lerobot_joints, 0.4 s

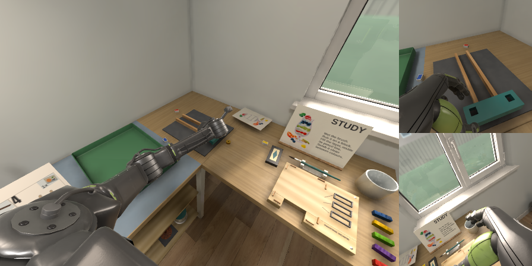R joints 67 90 -22 142 -107 84 -52, 391 -301 462, 67 51 -54, 57 -82 -5, 96, tips 15 -12 123, 21 106 124, 4 106 125, -13 107 122, -28 104 102. L joints 48 24 -44 74 1 -86 118, 658 278 89, 49 -10 -87, -20 -98 0, 52, tips 15 -13 124, 24 -80 125, 7 -80 126, -10 -40 66, -22 -39 60. Torso joints 450. Base. Head 29 41. Camera 96 39 627, 66 36 -66, 48 -88 0
{"right_j1.pos": 67.4, "right_j2.pos": 90.2, "right_j3.pos": -22.1, "right_j4.pos": 142.3, "right_j5.pos": -106.7, "right_j6.pos": 83.5, "right_j7.pos": -51.9, "right_grip.pos": 100, "right_thumb_x.pos": 14.9, "right_thumb_y.pos": -12.1, "right_thumb_z.pos": 123.1, "right_index_x.pos": 21.1, "right_index_y.pos": 105.7, "right_index_z.pos": 124.2, "right_middle_x.pos": 3.9, "right_middle_y.pos": 106.3, "right_middle_z.pos": 125.3, "right_ring_x.pos": -12.5, "right_ring_y.pos": 106.7, "right_ring_z.pos": 121.6, "right_little_x.pos": -28.2, "right_little_y.pos": 104.4, "right_little_z.pos": 102.2, "left_j1.pos": 47.8, "left_j2.pos": 23.6, "left_j3.pos": -44.3, "left_j4.pos": 73.6, "left_j5.pos": 1.3, "left_j6.pos": -85.8, "left_j7.pos": 117.5, "left_grip.pos": 54, "left_thumb_x.pos": 15.1, "left_thumb_y.pos": -13.1, "left_thumb_z.pos": 124.4, "left_index_x.pos": 23.7, "left_index_y.pos": -80.1, "left_index_z.pos": 125.5, "left_middle_x.pos": 6.7, "left_middle_y.pos": -80.4, "left_middle_z.pos": 125.7, "left_ring_x.pos": -9.9, "left_ring_y.pos": -40.1, "left_ring_z.pos": 66.0, "left_little_x.pos": -21.6, "left_little_y.pos": -39.2, "left_little_z.pos": 59.6, "t1.pos": 450.0, "forward.pos": 0.0, "left.pos": 0.0, "turn_left.pos": 0.0, "pan.pos": 28.7, "tilt.pos": 41.2}

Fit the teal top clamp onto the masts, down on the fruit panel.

{"right_j1.pos": 67.5, "right_j2.pos": 90.1, "right_j3.pos": -22.1, "right_j4.pos": 142.2, "right_j5.pos": -106.6, "right_j6.pos": 83.7, "right_j7.pos": -51.9, "right_grip.pos": 100, "right_thumb_x.pos": 14.9, "right_thumb_y.pos": -12.0, "right_thumb_z.pos": 123.1, "right_index_x.pos": 21.1, "right_index_y.pos": 105.6, "right_index_z.pos": 124.3, "right_middle_x.pos": 3.9, "right_middle_y.pos": 106.3, "right_middle_z.pos": 125.3, "right_ring_x.pos": -12.6, "right_ring_y.pos": 106.7, "right_ring_z.pos": 121.6, "right_little_x.pos": -28.2, "right_little_y.pos": 104.3, "right_little_z.pos": 102.2, "left_j1.pos": 48.2, "left_j2.pos": 21.3, "left_j3.pos": -46.4, "left_j4.pos": 65.4, "left_j5.pos": 0.3, "left_j6.pos": -79.9, "left_j7.pos": 120.1, "left_grip.pos": 54, "left_thumb_x.pos": 15.2, "left_thumb_y.pos": -12.6, "left_thumb_z.pos": 124.4, "left_index_x.pos": 23.4, "left_index_y.pos": -79.7, "left_index_z.pos": 125.2, "left_middle_x.pos": 6.7, "left_middle_y.pos": -81.2, "left_middle_z.pos": 125.6, "left_ring_x.pos": -10.0, "left_ring_y.pos": -40.6, "left_ring_z.pos": 65.5, "left_little_x.pos": -21.5, "left_little_y.pos": -39.3, "left_little_z.pos": 59.4, "t1.pos": 449.6, "forward.pos": -0.1, "left.pos": -0.1, "turn_left.pos": 0.0, "pan.pos": 28.6, "tilt.pos": 41.2}
